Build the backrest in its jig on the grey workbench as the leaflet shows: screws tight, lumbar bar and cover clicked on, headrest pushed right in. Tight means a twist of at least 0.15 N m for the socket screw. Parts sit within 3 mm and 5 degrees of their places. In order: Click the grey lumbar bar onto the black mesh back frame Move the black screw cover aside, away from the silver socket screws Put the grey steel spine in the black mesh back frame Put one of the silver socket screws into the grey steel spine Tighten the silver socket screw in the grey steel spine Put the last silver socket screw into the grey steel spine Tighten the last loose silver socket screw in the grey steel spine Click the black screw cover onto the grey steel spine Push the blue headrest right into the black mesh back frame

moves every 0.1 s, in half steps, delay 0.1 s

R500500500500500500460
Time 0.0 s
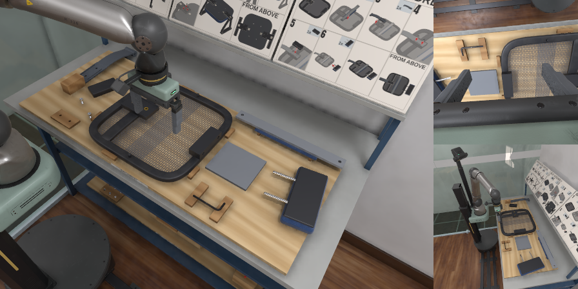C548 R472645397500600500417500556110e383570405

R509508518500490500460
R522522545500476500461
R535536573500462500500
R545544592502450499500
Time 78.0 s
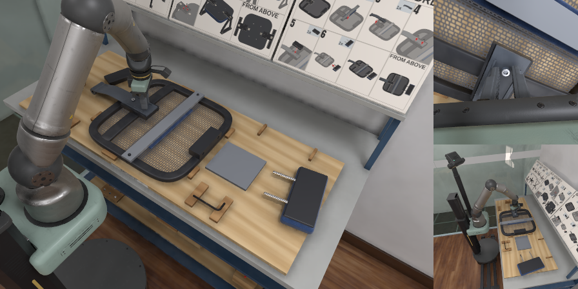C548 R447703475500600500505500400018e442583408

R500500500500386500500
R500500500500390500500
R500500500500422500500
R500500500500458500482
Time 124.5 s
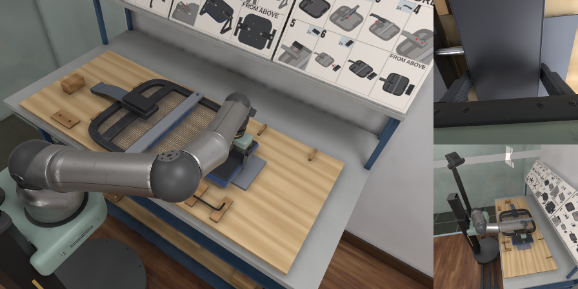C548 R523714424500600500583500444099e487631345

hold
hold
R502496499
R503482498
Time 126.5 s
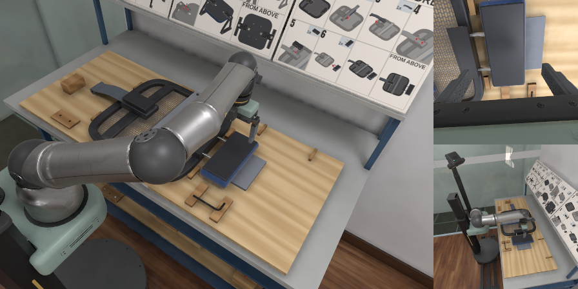C548 R523681424500600500583500445110e480616345

hold
hold
hold
hold
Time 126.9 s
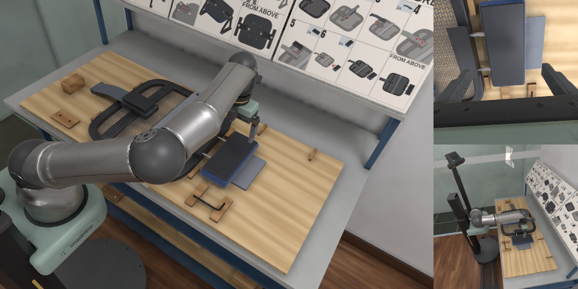C548 R523681424500600500583500445110e480616345

done
